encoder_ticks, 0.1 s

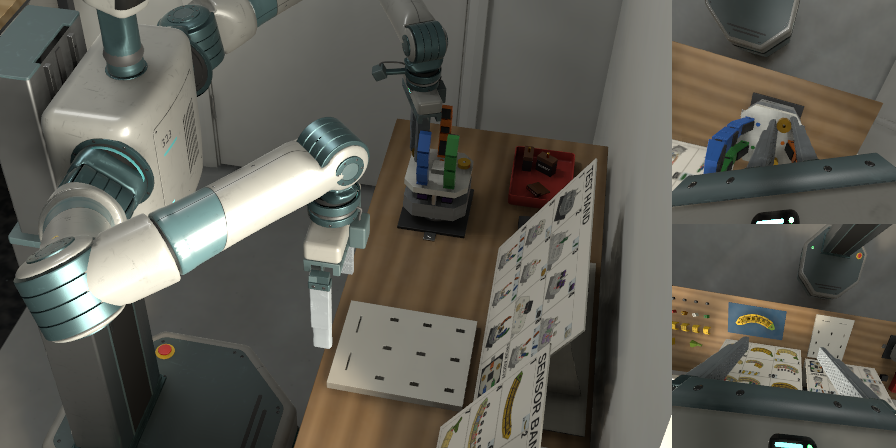R joints 147 56 -122 108 -57 98 -134, 483 -360 414, 0 0 -100, 0 100 0, 128. L joints 99 62 -102 122 91 -85 83, 500 328 137, 0 0 -100, -40 92 0, 26. Torso joints 644. Base. Camera 702 -1270 1435, -17 71 -68, 98 22 -1
3720,2682,658,3277,1400,3160,520,128,3173,2749,891,3436,3088,1086,2996,26,644,0,0,2048

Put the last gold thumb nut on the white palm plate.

3720,2682,658,3277,1400,3160,520,128,3164,2750,888,3437,3077,1094,2998,0,644,0,0,2048
